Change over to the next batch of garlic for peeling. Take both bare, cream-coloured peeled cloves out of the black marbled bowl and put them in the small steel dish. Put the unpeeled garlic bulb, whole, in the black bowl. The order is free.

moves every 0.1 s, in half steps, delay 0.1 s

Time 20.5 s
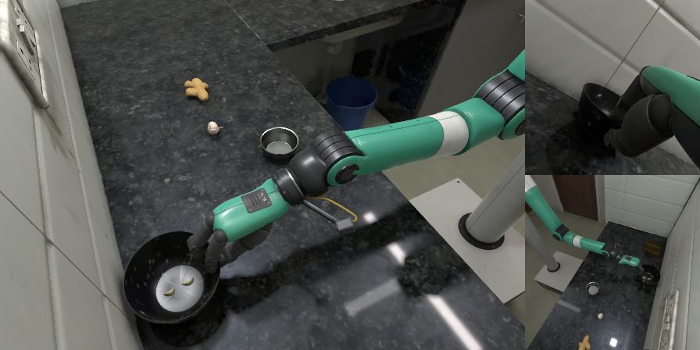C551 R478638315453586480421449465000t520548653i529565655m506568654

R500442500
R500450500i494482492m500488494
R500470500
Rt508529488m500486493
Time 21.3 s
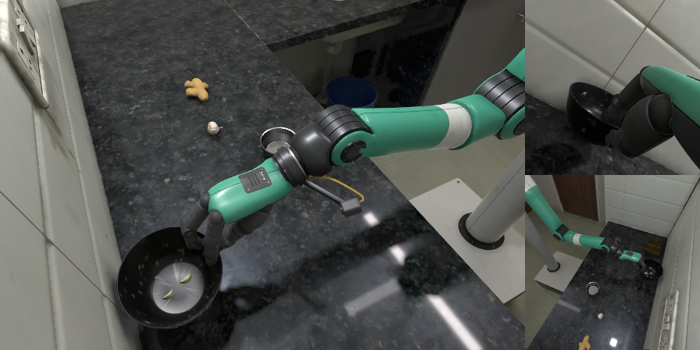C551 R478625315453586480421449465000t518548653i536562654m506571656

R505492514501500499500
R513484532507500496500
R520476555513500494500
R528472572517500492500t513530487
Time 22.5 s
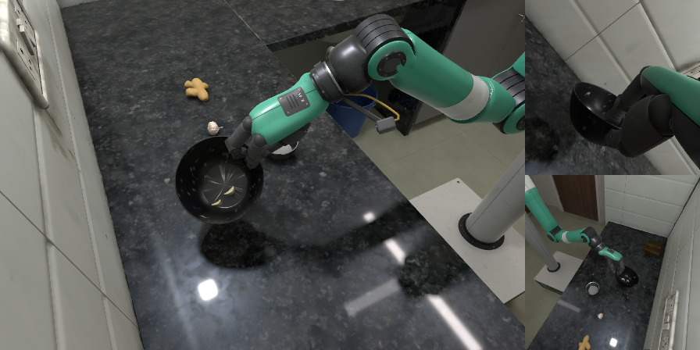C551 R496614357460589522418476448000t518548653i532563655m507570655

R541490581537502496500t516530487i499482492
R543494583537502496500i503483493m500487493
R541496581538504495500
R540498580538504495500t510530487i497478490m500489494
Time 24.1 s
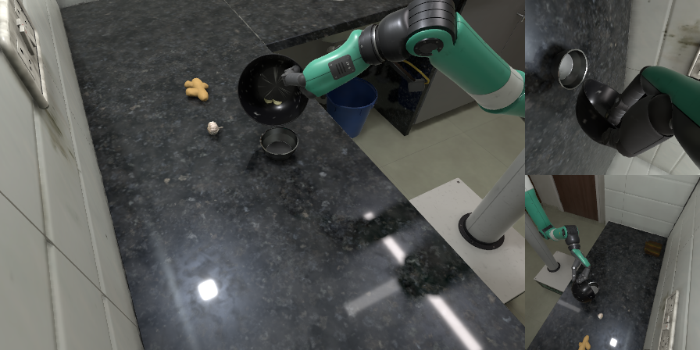C551 R521610408468551580416522451000t524547653i532565655m505568654

R512512481519502497500
R514516474526504496500
R511516474529504496500t508530487i496477489
R507510475530502497500
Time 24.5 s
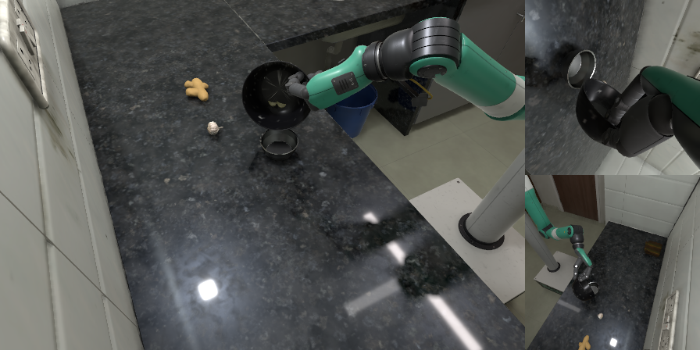C551 R523612405470540587415531456000t524547653i532565655m505568654

R503506476531502496500
R498504474531504496500i497478490m501489494
R496502471529504496500
R494504470529504496500
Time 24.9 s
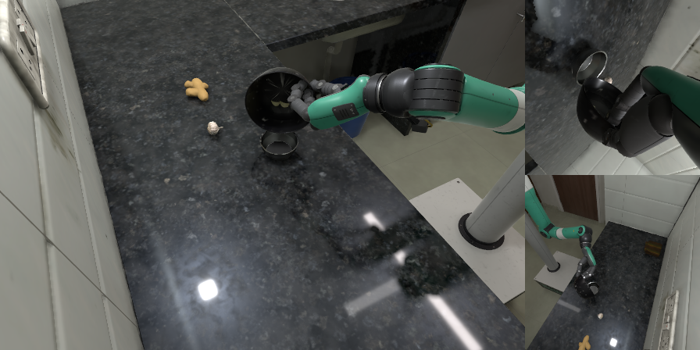C551 R524613399473519594416543467000t523547653i531564655m505568654

R496506471531504496500
R496508471531502496500
R496508471530502497500
R496508471530502497500
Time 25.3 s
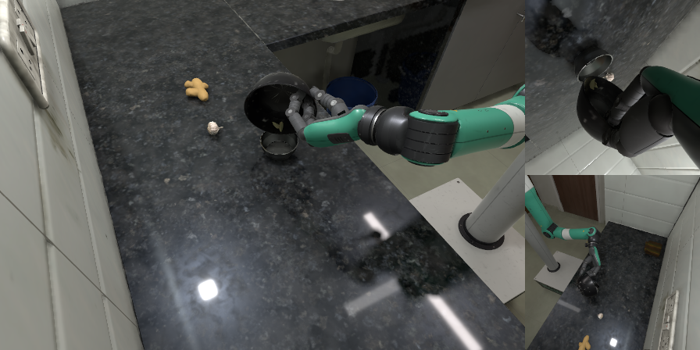C551 R523614393476497597417552481000t523547653i532564655m505568654

R497510473530502497500
R496512474530502497500
R496512474530502497500
R497512476528502499500
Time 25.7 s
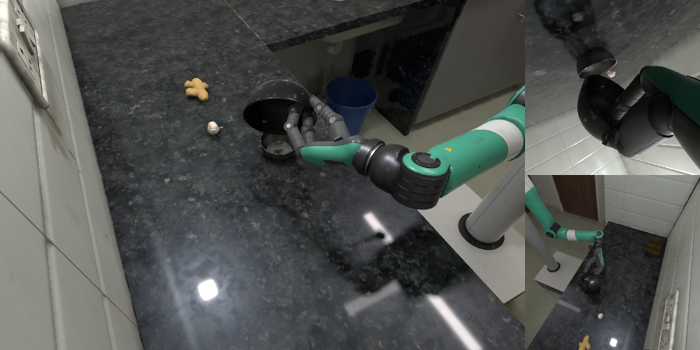C551 R523615387478475594417556495000t523547653i532564655m505567654

R497510481526502498500t507530487
R497508484520502498500
R499506487514502498500
R499504493510500499500
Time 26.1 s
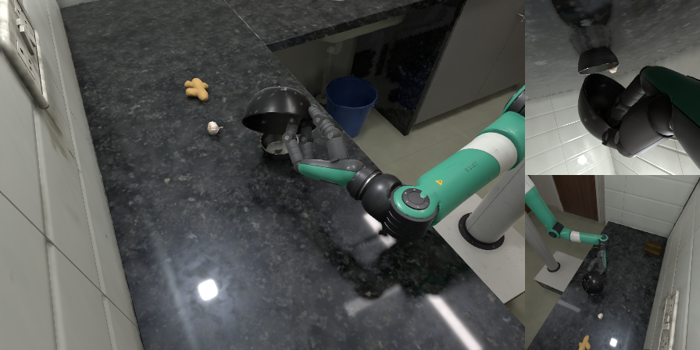C551 R522617382479458588418557508000t523547653i532564655m505567654

R500502497
R500500500501500501500
hold
hold
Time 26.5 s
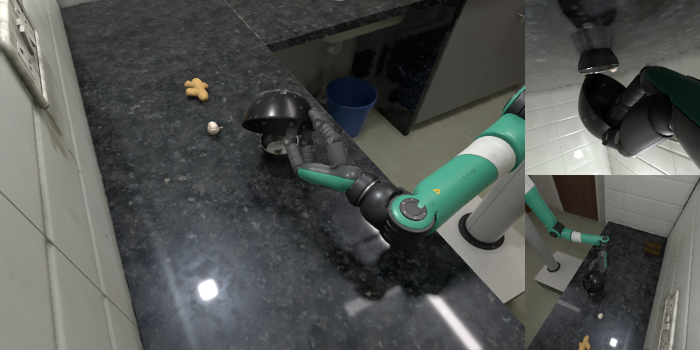C551 R522617381479454586418557510000t523547653i532564655m505567653

R501496504494502503500
R501494507488504505500
R501490513480506508500
R499488517474506510500
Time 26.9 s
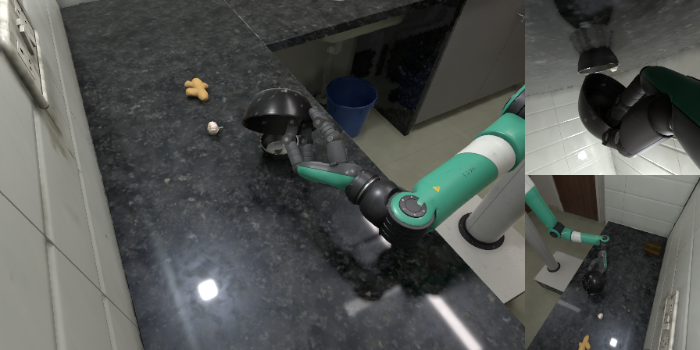C551 R522617382482459589417555508000t523547653i532564655m505567653

R500486521468504510500
R503486524467502508500
R504486529467500505500
R503486530466498504500
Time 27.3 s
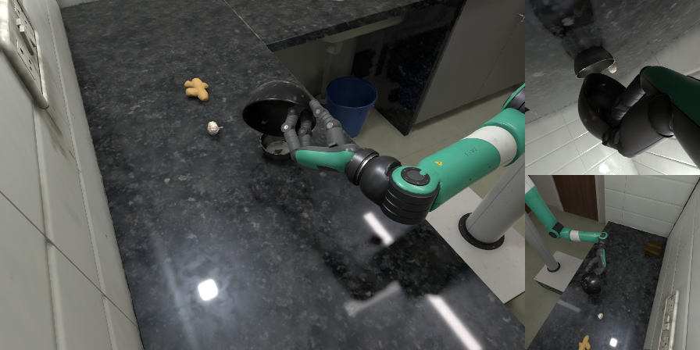C551 R523615387486478597414551499000t523547653i532564655m505567653

R504486531466496504500t506531488i497478490
R505488533466496504500
R503490530466496504500
R500492527467496505500t508531487i501482492
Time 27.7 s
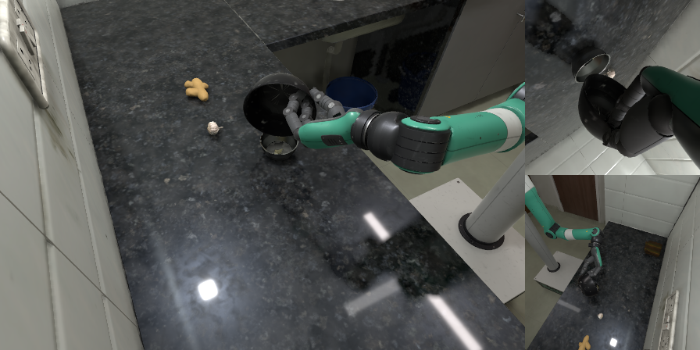C551 R523613394484505599413547483000t522547654i528564655m505567653

R498492518466496507500
R495494507464496505500
R489496494466496504500t506531487i496478490
R481496485467496505500i495477489
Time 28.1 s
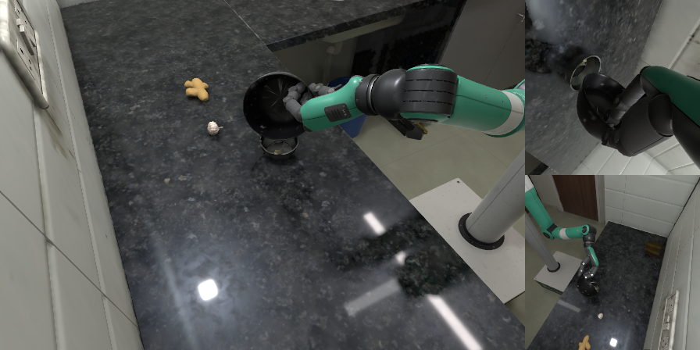C551 R522613397479534592413536467000t524546654i534563655m505567654

R476498473466496507500
R471498462466496507500i498480491
R467496452466496507500
R463496444464496508500
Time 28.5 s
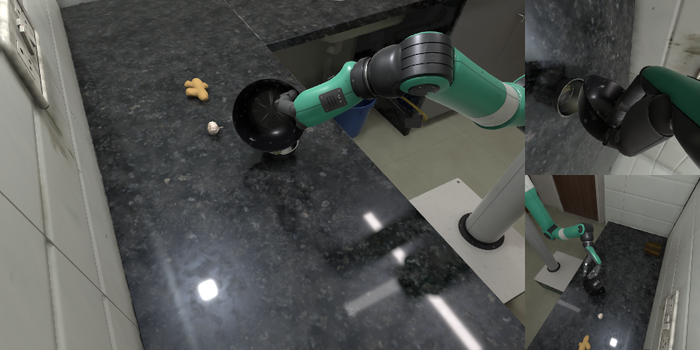C551 R517614391475553581413524458000t523547654i530564655m505567653

R462496437464496508500t504532487i494477489
R459498431466496507500
R456496424466496507500
R456498419464496508500t505532486i497479490
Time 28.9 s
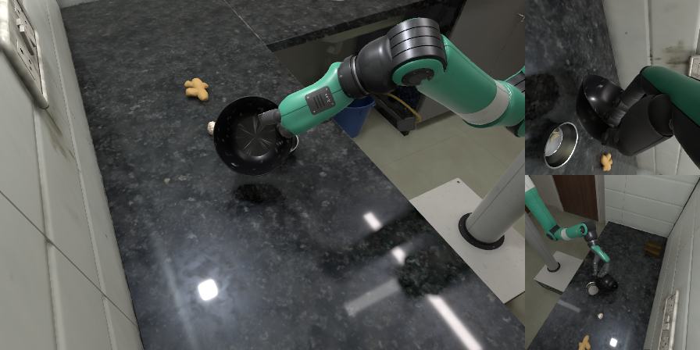C551 R507614374470573561413505451000t523547654i531563655m505567654

R456500416464496508500i498480491
R455502414464496508500
R453506413464496508500i497479490
R455508414466496510500t504532486i495478489
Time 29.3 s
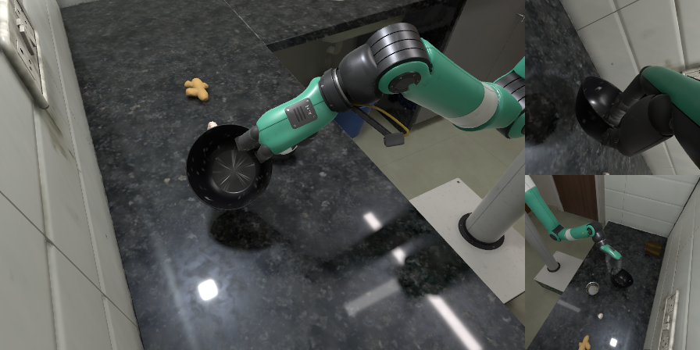C551 R497615354465585539414488450000t524546654i533563655m505567654

R456510416464498508500
R459512419464498508500i500480491m502490495
R460514423464498508500
R462516429464498508500
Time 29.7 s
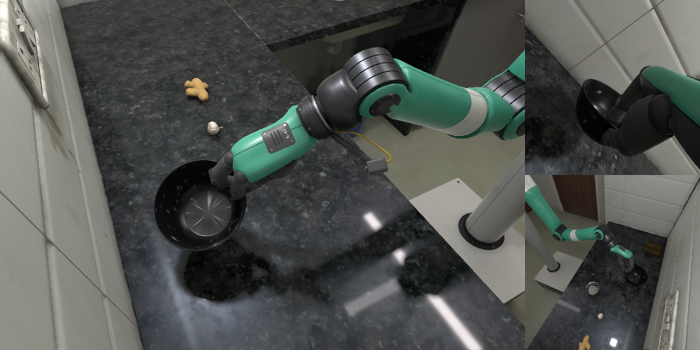C551 R488617337461590519415473454000t522547654i529564655m506567654

R468522438463498510500i504482493m500492496
R473528446463498510500
R478538461467498508500
R484546474471500507500t506530487i500478490
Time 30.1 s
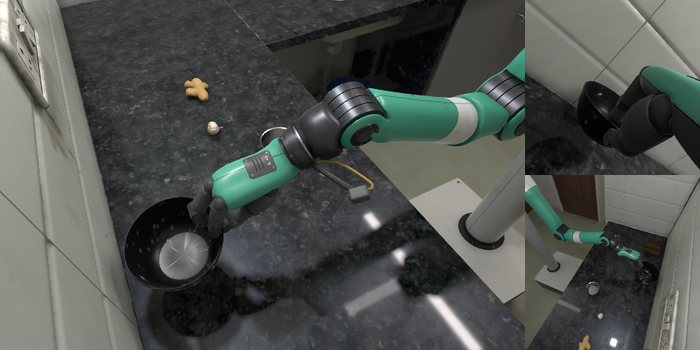C551 R481622321457590494417458463000t521548653i529566656m507567654

R492554485483500505500
R496558493
R499548496i503481492
R501534499
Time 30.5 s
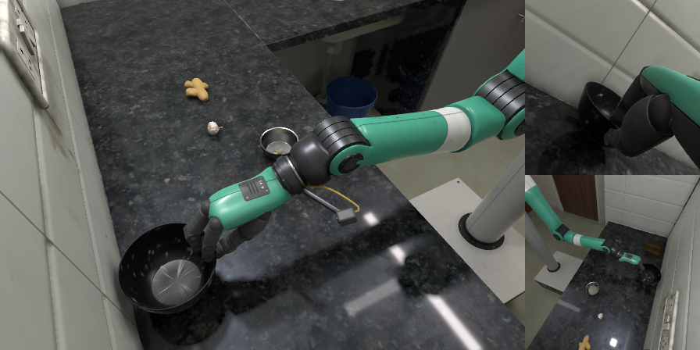C551 R478633317455587482418451469000t520548653i525565655m507567654

R501516501
hold
hold
hold
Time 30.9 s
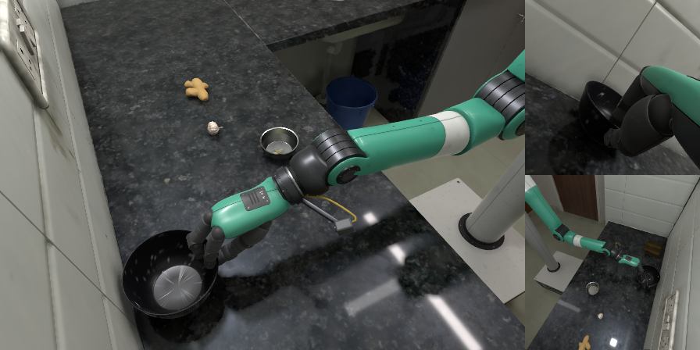C551 R478638317454587482419451469000t520548653i525566655m507567653

R500502494510500499500
R502502490517500498500
R503500492514502498500
hold
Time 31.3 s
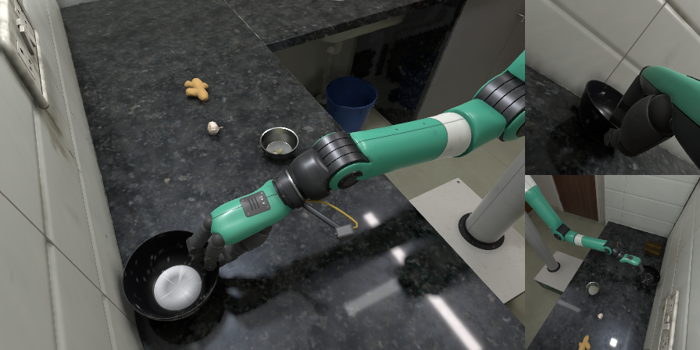C551 R478638316455589489418454465000t520548653i525566655m507567653

R500500500
Ri504479492m500492497
R500502500t505523491i504483493m500494497
Rt501508498i500495498m500498499
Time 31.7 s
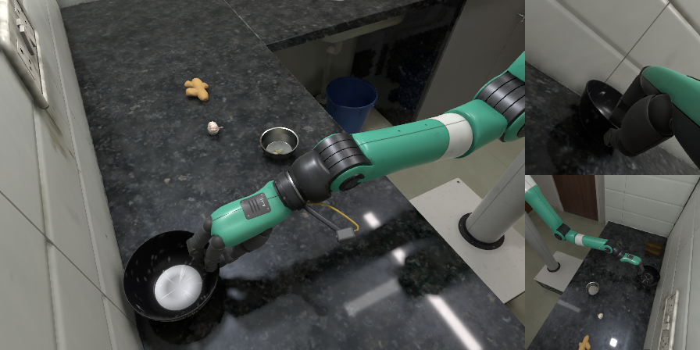C551 R479638316455589490418455465000t521548653i528566656m507567654

Rt499500500i496500500m500501500
Rt499499500i496501500m500501500
Rt500498500i498501500m500502500
Rt500498499i499502499m500502499
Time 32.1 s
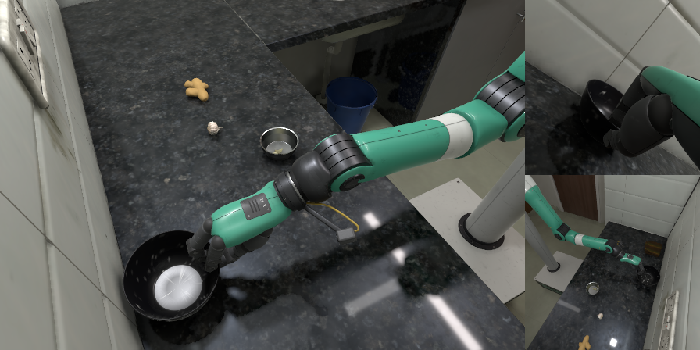C551 R479638316455589490418455465002t520546654i525567656m507569654

Rt500496499i499509499m500506500
Rt501490499i500519499m500512501
Rt501489500i502520497
Rt501493501i504512499m499506501
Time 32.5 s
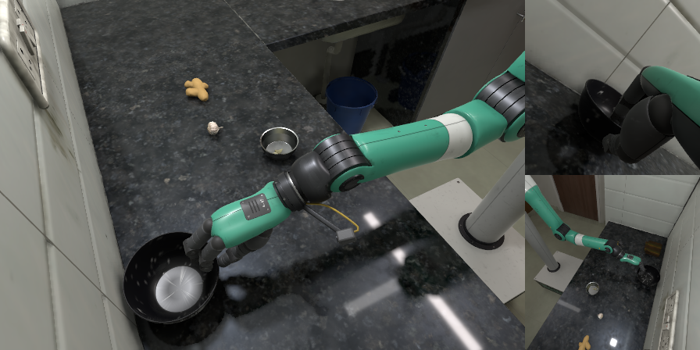C551 R479638316455589490418455465018t521539653i525577654m507578654

Ri503502500
Ri503496501
R500496500t500501500
R504480502496502498500
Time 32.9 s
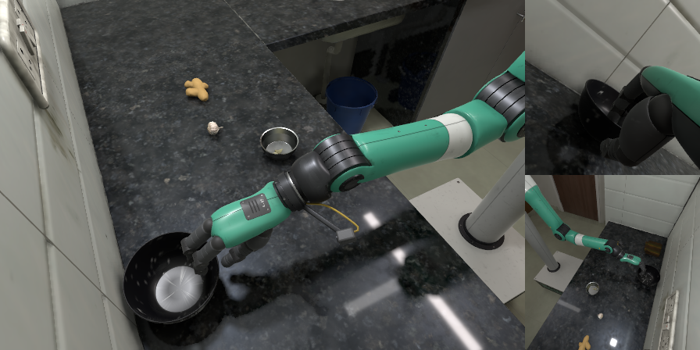C551 R479638316455589490418455465027t521534654i529582654m506581655

R511462506494506497500
R516442518493512495500
R518430529489518494500
R511450557485524492500
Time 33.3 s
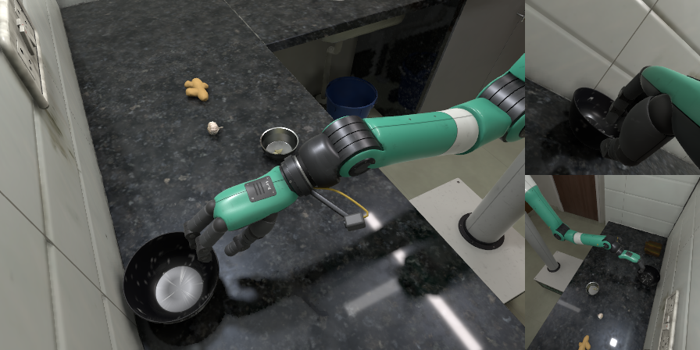C551 R481628318457589488415455473026t521535654i529581654m506581655

R502480582482528492500
R497498598481530491500
R496504603482530489500
R495508605483530491500
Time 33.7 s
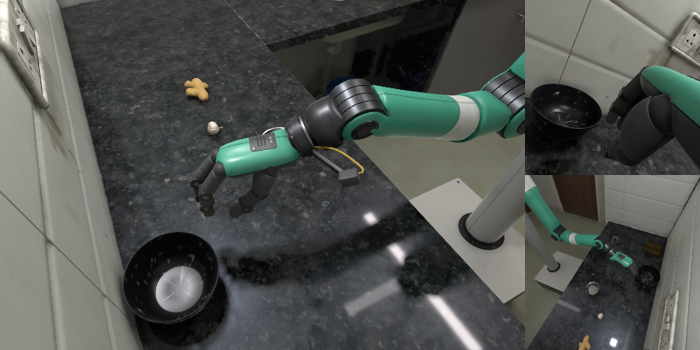C551 R482624336460590484409459498026t521535654i529581654m506581655

R493508606483530491500
R495508607482530492500
R496508606483530491500
R495510605483530491500
